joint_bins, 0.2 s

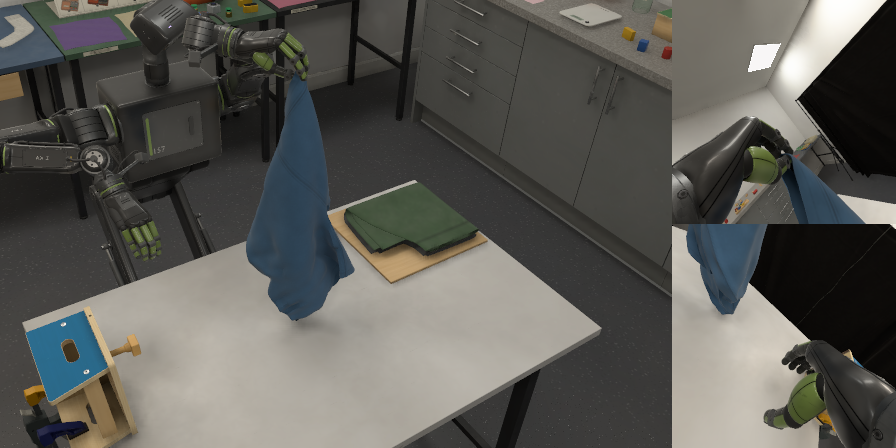R joints 134 71 -124 138 64 -60 65, 422 -224 204, 18 4 -98, 97 18 18, 73, tips 15 3 125, 21 91 125, 4 90 125, -13 91 122, -27 90 109. L joints 132 -8 -82 40 27 -100 58, 589 83 637, 57 49 -66, -51 -42 -76, 0, tips 17 -48 121, 23 -59 126, 4 -54 124, -12 -52 122, -27 -53 109. Torso joints 319. Base. Camera 1728 -629 1315, -64 46 -62, 56 83 5

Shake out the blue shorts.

128 128 128 128 129 128 128 192 128 128 128 128 128 128 128 128 128 128 128 128 128 128 128 131 133 113 139 143 126 138 0 128 128 128 128 128 128 128 128 128 128 128 128 128 128 128 127 128 128 128
